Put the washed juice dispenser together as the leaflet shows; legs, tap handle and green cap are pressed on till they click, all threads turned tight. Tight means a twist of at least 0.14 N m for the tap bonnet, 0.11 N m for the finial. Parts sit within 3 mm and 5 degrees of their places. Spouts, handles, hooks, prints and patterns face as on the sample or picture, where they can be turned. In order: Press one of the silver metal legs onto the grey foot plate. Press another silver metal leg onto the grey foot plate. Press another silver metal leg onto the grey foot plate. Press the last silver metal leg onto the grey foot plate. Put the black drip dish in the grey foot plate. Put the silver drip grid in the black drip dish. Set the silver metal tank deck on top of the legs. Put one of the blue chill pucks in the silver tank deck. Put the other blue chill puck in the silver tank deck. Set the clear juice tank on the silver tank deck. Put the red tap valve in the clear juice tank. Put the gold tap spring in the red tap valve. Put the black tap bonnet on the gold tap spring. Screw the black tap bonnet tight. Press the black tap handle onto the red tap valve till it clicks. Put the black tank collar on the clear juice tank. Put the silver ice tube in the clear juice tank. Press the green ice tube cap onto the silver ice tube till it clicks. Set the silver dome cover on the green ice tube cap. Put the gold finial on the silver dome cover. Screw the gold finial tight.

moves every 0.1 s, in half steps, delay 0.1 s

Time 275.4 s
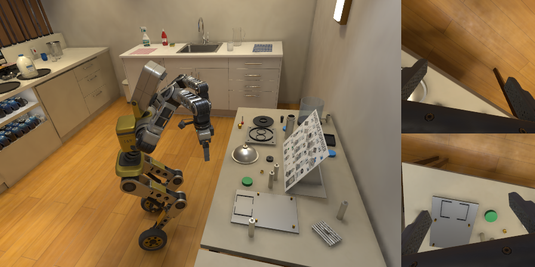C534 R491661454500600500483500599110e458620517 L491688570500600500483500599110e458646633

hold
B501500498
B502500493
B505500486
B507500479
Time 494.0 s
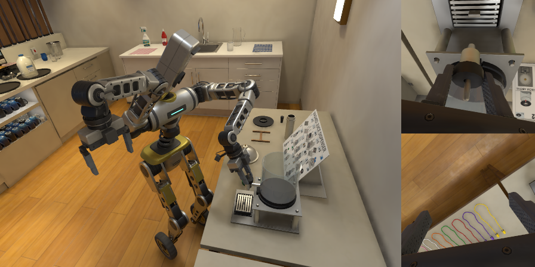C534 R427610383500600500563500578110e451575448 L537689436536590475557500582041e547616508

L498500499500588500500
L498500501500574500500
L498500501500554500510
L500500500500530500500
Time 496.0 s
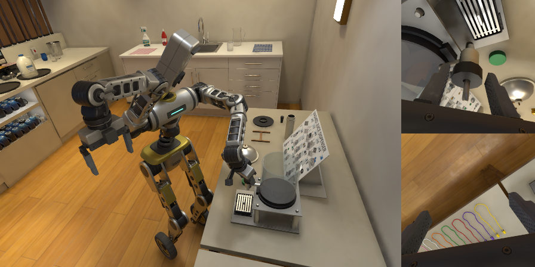C534 R427610383500600500563500578110e452575448 L537689436532590530433499574051e531625490

hold
L502500499500498500500
L502500499500504500500
L502500499498522499500
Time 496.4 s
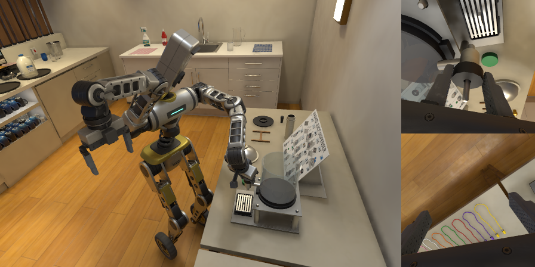C534 R427610383500600500563500578110e452575448 L537689436529590533426499567041e529626488

L502500499498544499500
L504500499500566500500
L503500497500582500500
L501500498500590500500e539466540
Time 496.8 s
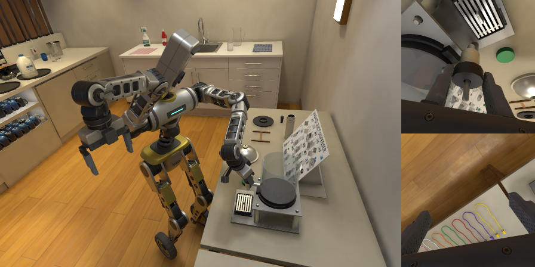C534 R426610383500600500563500578110e452575448 L537689436540590519457500590041e533623492

L501500498500592500500
L501500498500592500500
L501500498500590500500
L501500498500590500500
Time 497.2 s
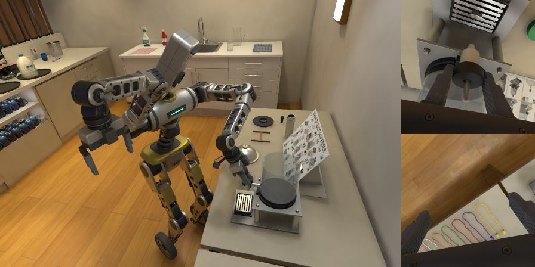C534 R427610383500600500563500578110e451575448 L537689436543590489526500597041e542617502

L500500500501590502500
L500500500501590502500
L499500498500588500500
L499500498500574500500
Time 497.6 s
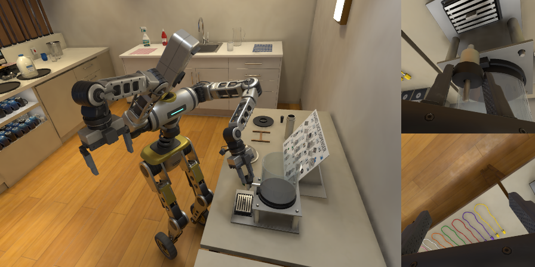C534 R427610383500600500563500578110e451575448 L537689436526590465581500558041e552616515

L499500498500556500500e516504533
L500500500498530501500
hold
hold
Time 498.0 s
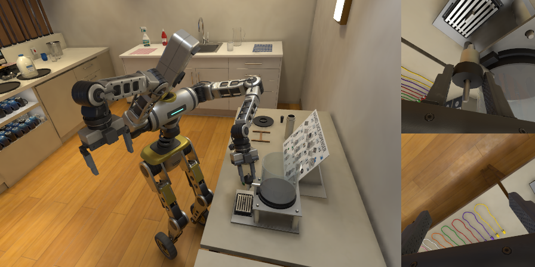C534 R427610383500600500563500578110e451575448 L537689436512590457596500527041e556617523

L500500500500500500510
L500500500500500500509
hold
hold
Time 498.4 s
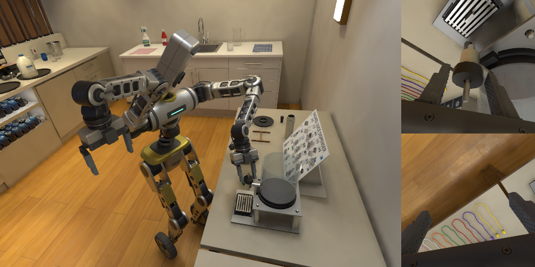C534 R427610383500600500563500578110e451575448 L537689436512590457596500527050e556618523

L500500500500496500500
L500500500500474500500
L500500500501448502500
L500500500501420502500
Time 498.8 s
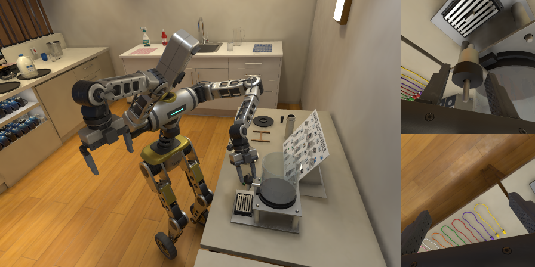C534 R427610383500600500563500578110e451575448 L537689436518590460592500540050e555617521

L502500501502400499500
L502500501502392499500
L501500502500390500500e447502428
L501500502499390498500
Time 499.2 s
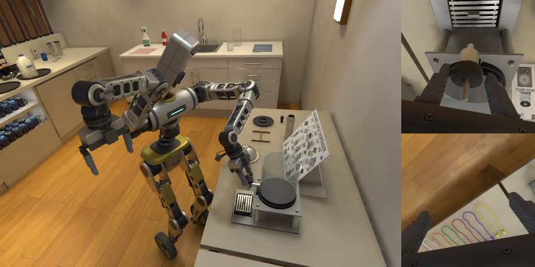C534 R427610383500600500563500578110e451575448 L537689436540590483540500592050e547616508

L501498502499390498500
L498500501498390501500
L498502501498394501500
L501500502500412500500
